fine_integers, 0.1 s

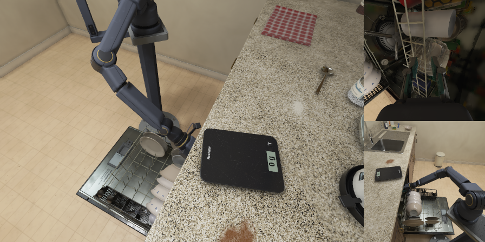R 673 84 720, 57 59 -57, 40 41 82, 32. Camera 913 -121 1414, -54 20 -82, 33 95 1
67301,8391,72024,9550,23243,12151,3233

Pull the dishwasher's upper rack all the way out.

67324,8359,72061,9546,23210,12134,3231
